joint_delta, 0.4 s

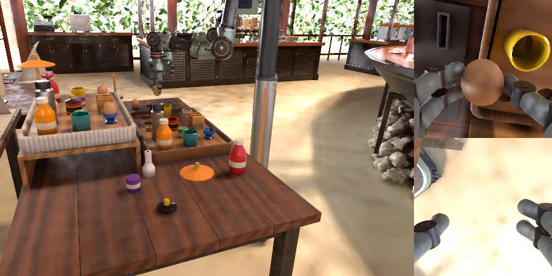R joints 21 5 69 5 -90 28, 531 -281 890, 0 0 -100, 86 -50 0, 68, tips 0 -43 145, 12 42 147, -12 42 147. L joints 1 8 101 8 -101 -51, 421 279 917, 0 0 -100, -61 79 0, 35, tips 0 27 146, 12 -26 147, -12 -25 146. Torso joints 890. Base. Camera -48 1722 1259, 14 -92 -37, -99 -16 3

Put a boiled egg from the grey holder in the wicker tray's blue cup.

R501500499500501500501t500500500i500500500m500500500 L466519520520516430485t500495499i500505499m500503499 B500500500
